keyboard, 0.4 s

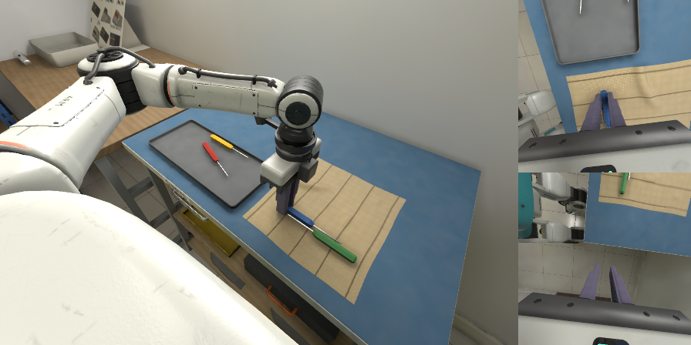R 335 296 15, 0 100 1, 65 0 76, 24. L 60 418 300, 0 100 0, 65 0 76, 15. Base. Camera 1234, 0 72 70, 100 0 0

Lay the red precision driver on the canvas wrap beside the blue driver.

L> r10 z15
